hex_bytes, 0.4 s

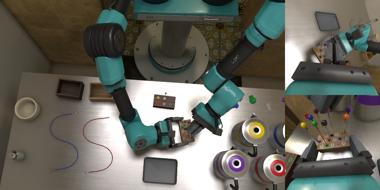R 149 1196 181, 93 34 15, 16 0 -99, 90. L 176 1104 172, -62 56 -55, -78 -38 49, 6. Camera 1230, -1 96 27, 100 1 0

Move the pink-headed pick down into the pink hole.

80080080080080080020D8FA879755800800800F41
